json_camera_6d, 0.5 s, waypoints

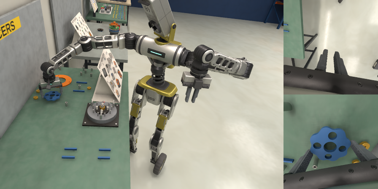R -593 -3 1272, -19 73 66, -86 20 -47, 104. L 214 21 851, -12 85 52, 99 10 6, 18. Base. Camera 824, 12 -82 -56
{"right": {"position": [-0.593, -0.003, 1.272], "rotation": [0.470, 0.659, -0.586, -0.861, 0.198, -0.468], "gripper": 0.104}, "left": {"position": [0.214, 0.021, 0.851], "rotation": [0.000, -0.520, 0.854, 0.993, 0.102, 0.063], "gripper": 0.018}, "base": [0.000, 0.000, 0.000]}

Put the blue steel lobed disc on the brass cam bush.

{"right": {"position": [-0.457, -0.100, 1.168], "rotation": [0.848, 0.439, -0.298, -0.497, 0.461, -0.736], "gripper": 0.094}, "left": {"position": [0.215, 0.021, 0.851], "rotation": [0.000, -0.519, 0.855, 0.993, 0.103, 0.063], "gripper": 0.018}, "base": [0.000, 0.000, 0.000]}
